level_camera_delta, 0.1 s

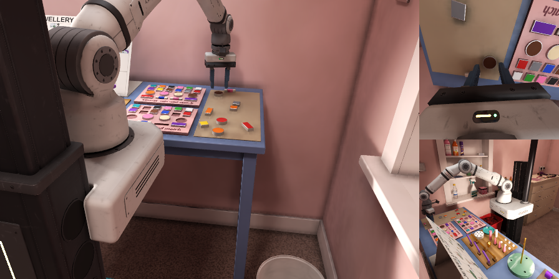R 46 403 1216, 0 100 -1, -99 0 -13, 43. Base. Camera 1229, 1 47 88, 100 -2 0

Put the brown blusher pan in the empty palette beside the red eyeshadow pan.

R500502500 B500500500
